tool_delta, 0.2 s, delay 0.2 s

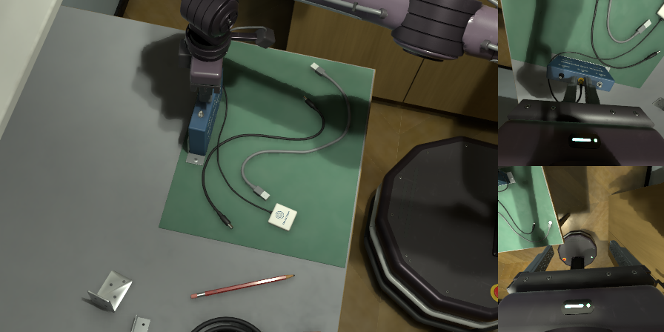R 237 782 907, 0 100 0, 26 0 97, 110. L -15 942 640, -2 100 0, -5 0 -100, 15. Camera 1834, 5 88 47, 100 -6 0

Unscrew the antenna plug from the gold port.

R500500500 L501500499500500581500
